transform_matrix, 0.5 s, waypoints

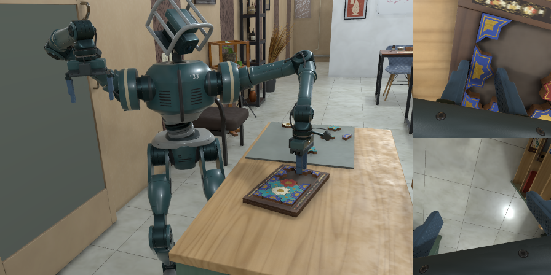R 412 -290 1153, 0 0 -100, 0 100 0, 110. L 415 418 834, 1 1 -100, 76 -65 1, 35. Base. Camera 1574 -29 1384, -94 8 -32, 10 99 -5
right matrix: -1.000 0.000 0.000 0.412 0.000 1.000 0.000 -0.290 0.000 0.000 -1.000 1.153; gripper: 0.110
left matrix: 0.654 0.756 0.014 0.415 0.756 -0.654 0.005 0.418 0.013 0.007 -1.000 0.834; gripper: 0.035
base: 0.000 0.000 0.000

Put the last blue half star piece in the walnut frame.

right matrix: -1.000 0.000 0.000 0.413 0.000 1.000 0.000 -0.291 0.000 0.000 -1.000 1.154
left matrix: 0.790 0.612 0.010 0.377 0.612 -0.791 0.012 0.457 0.016 -0.003 -1.000 0.865; gripper: 0.041
